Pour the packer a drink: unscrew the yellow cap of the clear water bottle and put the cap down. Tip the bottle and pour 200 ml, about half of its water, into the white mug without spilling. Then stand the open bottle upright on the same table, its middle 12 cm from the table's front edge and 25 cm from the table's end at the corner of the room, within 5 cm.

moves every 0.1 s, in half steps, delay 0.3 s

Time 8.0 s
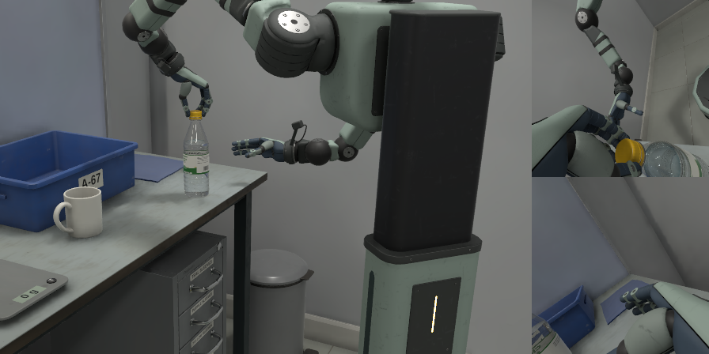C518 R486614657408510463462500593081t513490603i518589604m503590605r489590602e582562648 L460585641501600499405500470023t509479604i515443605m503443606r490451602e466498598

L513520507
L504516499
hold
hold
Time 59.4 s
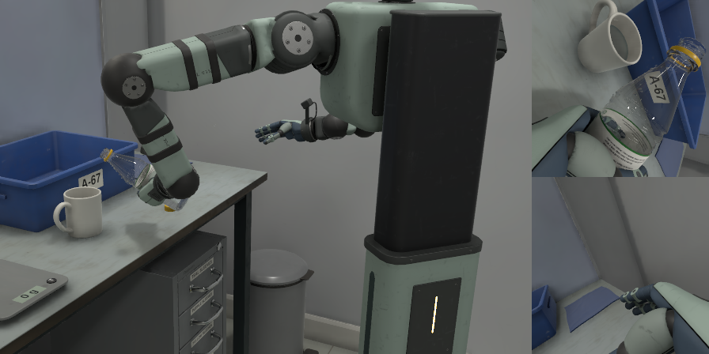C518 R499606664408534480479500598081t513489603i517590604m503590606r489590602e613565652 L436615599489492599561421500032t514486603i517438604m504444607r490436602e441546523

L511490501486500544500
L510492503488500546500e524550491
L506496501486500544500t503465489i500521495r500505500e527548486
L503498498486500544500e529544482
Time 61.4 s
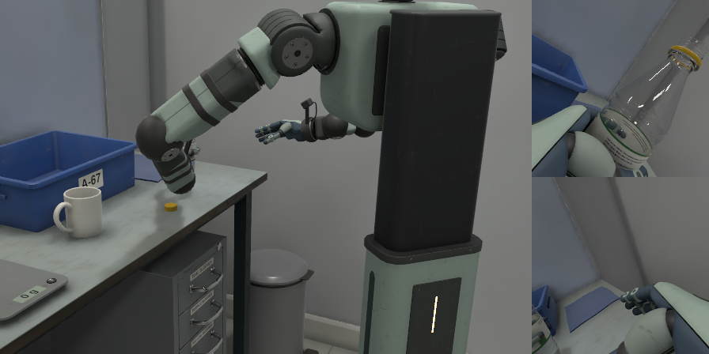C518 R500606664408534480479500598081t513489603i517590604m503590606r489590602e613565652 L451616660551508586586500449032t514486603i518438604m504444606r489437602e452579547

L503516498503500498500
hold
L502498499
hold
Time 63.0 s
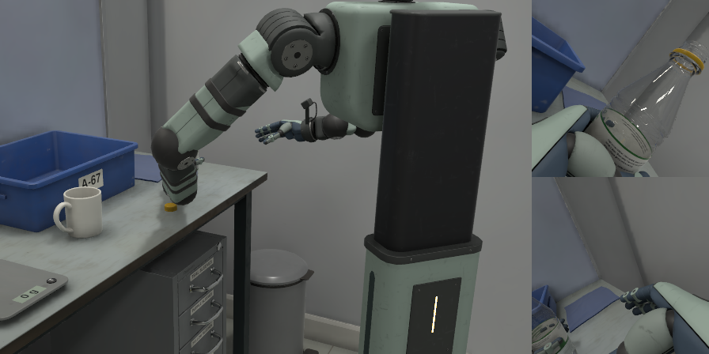C518 R500606664408534480479500598081t513489603i517590604m503590606r489590602e613565652 L452622662554503584584499446051t513495604i518428605m504435606r489428602e456584552

Lt500507499i500485495m500489500r500491500
Lt500502500i500493498m500491500r500493500
Li500501501r500494500
Li500505503
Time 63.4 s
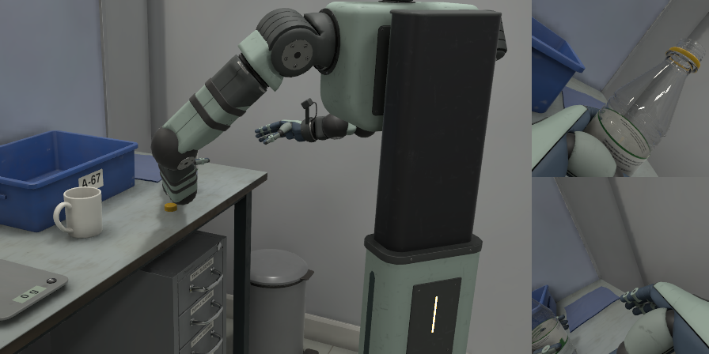C518 R500606664408534480479500598081t513489603i517590604m503590606r489590602e613565652 L452622662554503584584499446081t513510603i518411603m504417605r489417603e456584552

L499498496
L491498482i500503501
L480496465i500503501
L470494450
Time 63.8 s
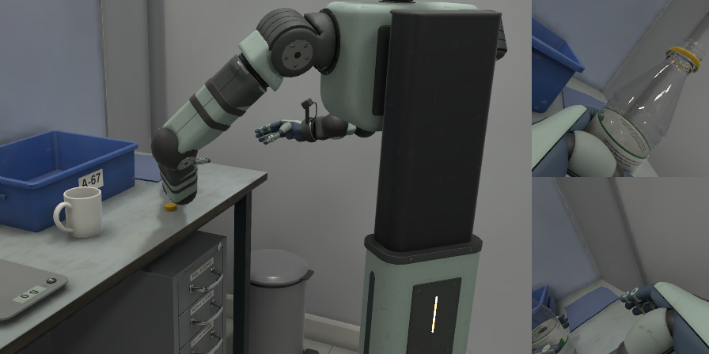C518 R500606664408534480479500598081t513489603i517590604m503590606r489590602e613565652 L452622662554503584584499446081t513511603i518408603m504410605r489410603e456584552

L464490439497500502500i500498499
L464478439489500509500
L468464446481502515500
L474458454477502516500e457420452
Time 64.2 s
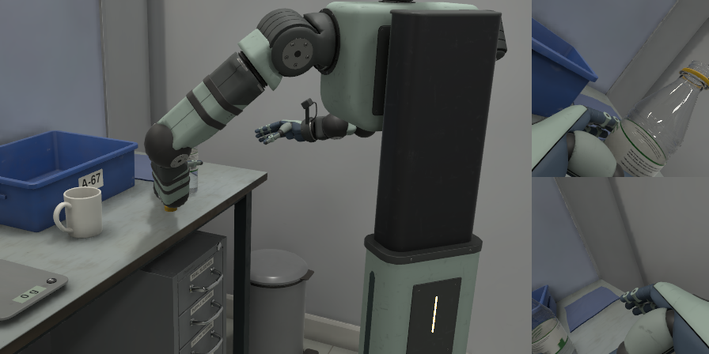C518 R500606664408534480479500598081t513489603i517590604m503590606r489590602e613565652 L445621652554505584584499446081t513510603i518414605m504410605r489410603e452579545

L480458462477500516500
L486466470482500512500
L489474480487500510500
L494486489494500505500
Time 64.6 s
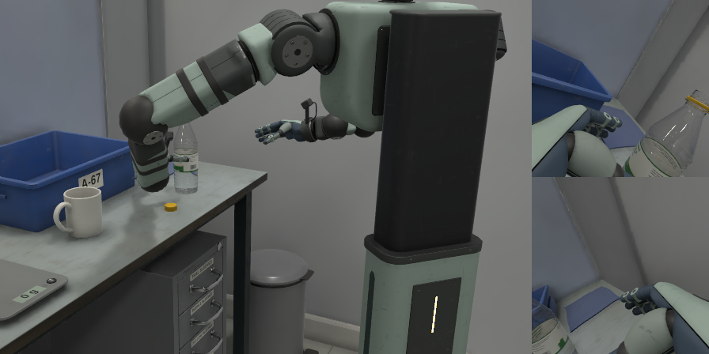C518 R499606664408534480479500598081t513489603i517590604m503590606r489590602e613565652 L439614641552524582584500446081t513510603i518415605m504410605r489409603e443563535

hold
hold
hold
hold
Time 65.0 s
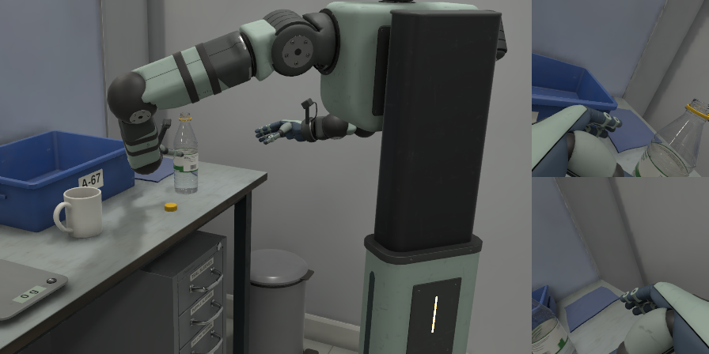C518 R500606664408534480479500598081t513489603i517590604m503590606r489590602e613565652 L437611639551531580584500446081t513510603i518415605m504410605r489409603e441556533

hold
hold
hold
hold
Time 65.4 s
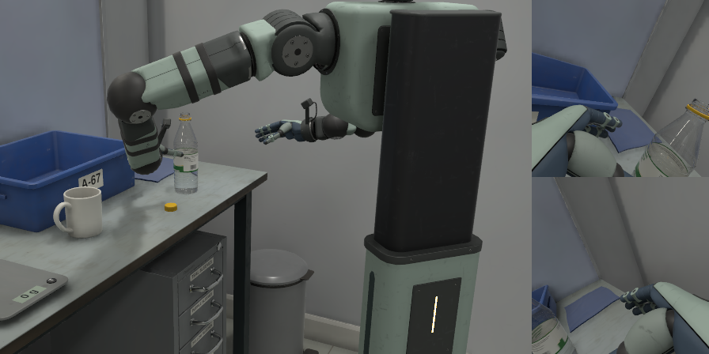C518 R500606664408534480479500598081t513489603i517590604m503590606r489590602e613565652 L437611639551531580584500446081t513510603i518415605m504410605r489409603e441556533

hold
hold
hold
hold
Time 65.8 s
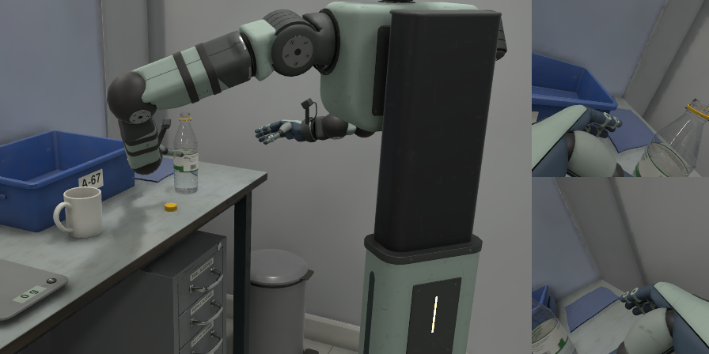C518 R500606664408534480479500598081t513489603i517590604m503590606r489590602e613565652 L437611639551531580584500446081t513510603i518415605m504410605r489410603e441556533

hold
hold
hold
hold
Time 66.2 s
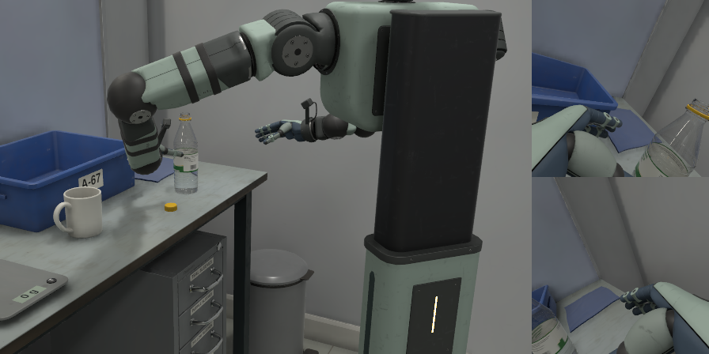C518 R500606664408534480479500598081t513489603i517590604m503590606r489590602e613565652 L437611639551531580584500446081t513510603i518415605m504410605r489409603e441556533

hold
hold
hold
hold
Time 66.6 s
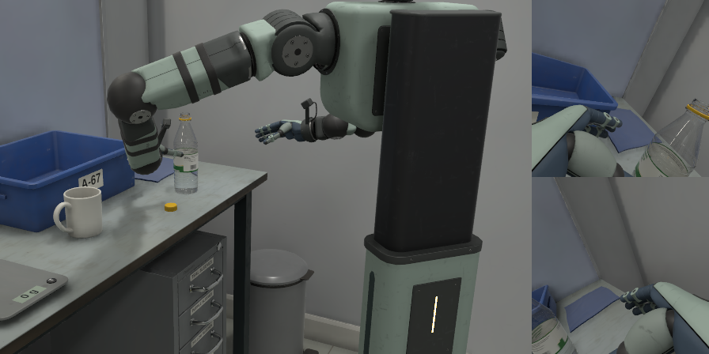C518 R500606664408534480479500598081t513489603i517590604m503590606r489590602e613565652 L437611639551531580584500446081t513510603i518415605m504410605r489409603e441556533

done
